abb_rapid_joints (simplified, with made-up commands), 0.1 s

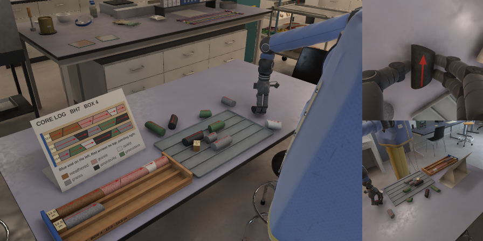R joints 96 93 -120 87 -66 1 -31, 461 -884 39, 0 0 -100, -42 91 0, 36, tips 0 -30 176, 15 28 178, -15 28 178. Torso joints 743. Base. Camera 101 650 857, 42 -75 -51, -87 -49 0
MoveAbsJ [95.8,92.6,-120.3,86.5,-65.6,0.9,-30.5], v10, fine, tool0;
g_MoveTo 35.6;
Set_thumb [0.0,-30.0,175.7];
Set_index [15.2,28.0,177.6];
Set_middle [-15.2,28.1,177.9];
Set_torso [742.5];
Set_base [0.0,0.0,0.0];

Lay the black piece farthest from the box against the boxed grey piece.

MoveAbsJ [97.3,94.2,-116.3,88.3,-71.0,-0.3,-30.6], v200, fine, tool0;
g_MoveTo 21.0;
Set_thumb [0.0,-1.6,164.3];
Set_index [15.2,5.3,169.7];
Set_middle [-15.2,4.4,169.1];
